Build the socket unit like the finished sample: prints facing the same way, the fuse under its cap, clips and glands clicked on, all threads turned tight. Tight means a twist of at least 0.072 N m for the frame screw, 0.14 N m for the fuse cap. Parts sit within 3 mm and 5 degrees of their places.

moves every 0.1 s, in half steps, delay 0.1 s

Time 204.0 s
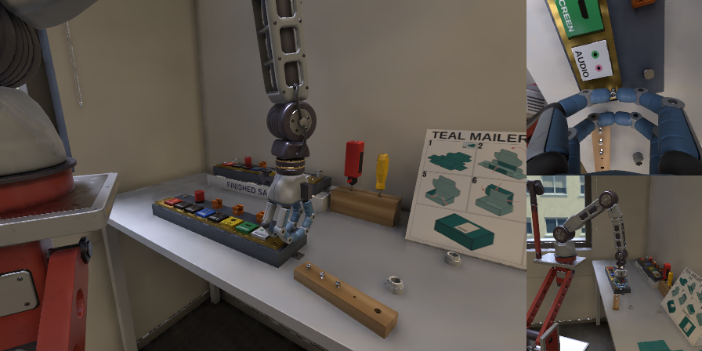C515 R513568379501600501573499568005t518489630i518510630m482507630r482494629e489415368

R503508499
R503508499
R500504500
hold
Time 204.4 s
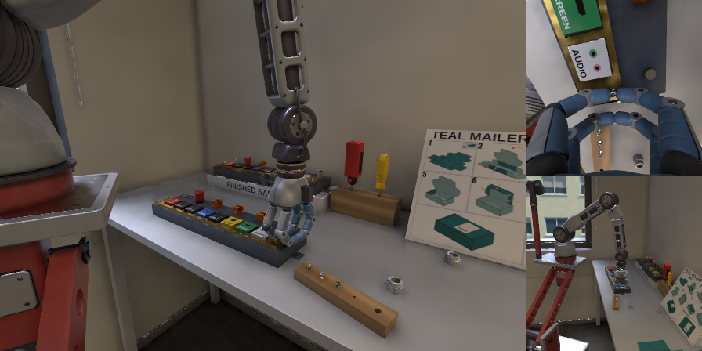C515 R513570379501600501573499568005t518489630i518510630m482507630r482494629e490416368

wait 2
Ri500498499m500498499r500501499
Rt500499500i500499500m500499500r500501500
Ri500501500m500501500r500499500
Rt500499500
Rt500499500i500501500m500502500r500499500
Rt500498500i500501500r500498500
Rt500497500i500503500m500503500r500497500
Rt500499500
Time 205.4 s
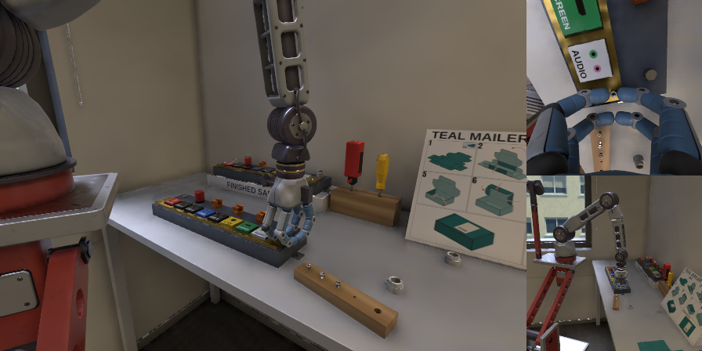C515 R513570379501600501573499568010t518486630i518512631m482509630r482492630e490416368

Rm500504500r500496500
Rm500504501r500496501
R500494500t500498501i500502500m500505501r500495501
R500482500499500502500
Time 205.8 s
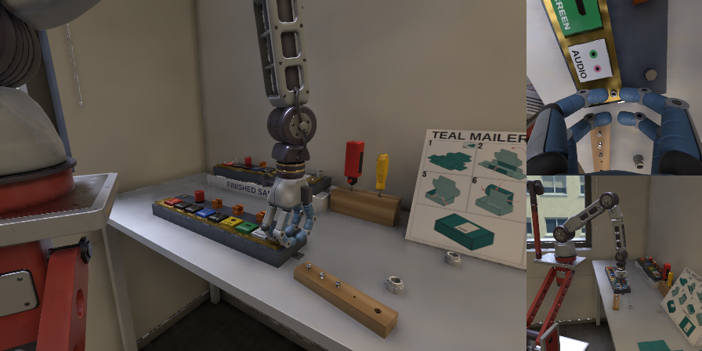C515 R513570379501600501573499568013t518486630i518514631m482513630r482487630e490416368

R504474493499502502500
R512474482499506502500
R522478459500514500500
R534482434500522500500
